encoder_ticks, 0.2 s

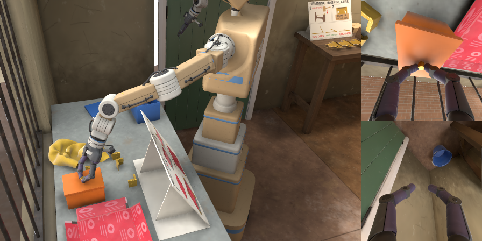R joints 119 73 -108 130 -76 -12 58, 395 -397 240, 48 0 -88, 4 100 2, 26, tips 0 -22 146, 0 21 147. L joints 89 73 -115 53 -46 -2 42, 377 756 101, 26 36 -89, -83 56 -1, 8, tips 0 12 145, 0 -13 146. Torso joints 523. Base. Camera -209 1472 1018, 23 -77 -59, -95 -32 5
3403,2880,824,3528,1182,1916,2709,26,0,-22,146,0,21,147,3057,2878,739,2653,1521,2031,2525,8,0,12,145,0,-13,146,523,0,0,2048

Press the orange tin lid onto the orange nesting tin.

3403,2876,825,3525,1181,1917,2711,26,0,-22,146,0,21,147,3042,2869,737,2642,1528,2043,2528,0,0,-11,133,0,20,126,522,0,0,2048
